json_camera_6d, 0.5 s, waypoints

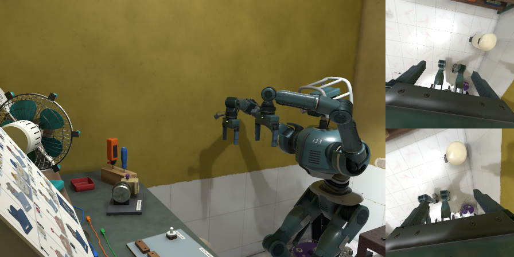R 207 64 1853, -3 98 19, -41 -19 89, 110. L 322 55 1480, -3 98 19, -41 -18 89, 110. Base. Camera 1440, 3 -98 -19
{"right": {"position": [0.207, 0.064, 1.853], "rotation": [-0.911, 0.052, -0.409, -0.411, -0.185, 0.893], "gripper": 0.110}, "left": {"position": [0.322, 0.055, 1.480], "rotation": [-0.911, 0.050, -0.408, -0.410, -0.185, 0.893], "gripper": 0.110}, "base": [0.000, 0.000, 0.000]}

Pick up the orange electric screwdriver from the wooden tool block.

{"right": {"position": [0.207, 0.050, 1.851], "rotation": [-0.911, 0.052, -0.409, -0.411, -0.185, 0.893], "gripper": 0.110}, "left": {"position": [0.323, 0.040, 1.477], "rotation": [-0.911, 0.050, -0.408, -0.410, -0.185, 0.893], "gripper": 0.110}, "base": [0.000, 0.000, 0.000]}
